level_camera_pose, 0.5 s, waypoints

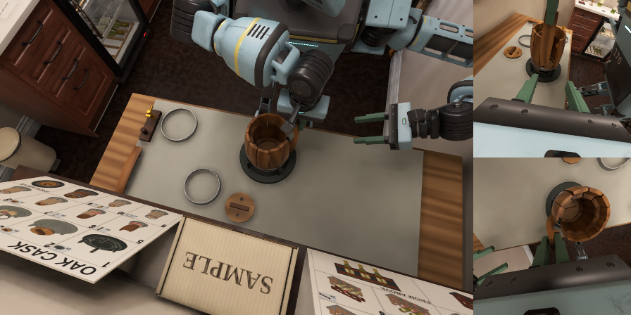R 95 633 329, -1 100 1, -96 -1 28, 13. L 268 677 325, -86 48 18, 20 0 98, 54. Base. Camera 929, -10 93 35, 99 11 0
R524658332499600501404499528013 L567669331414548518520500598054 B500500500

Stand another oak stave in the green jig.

R521667332502600500403502523000
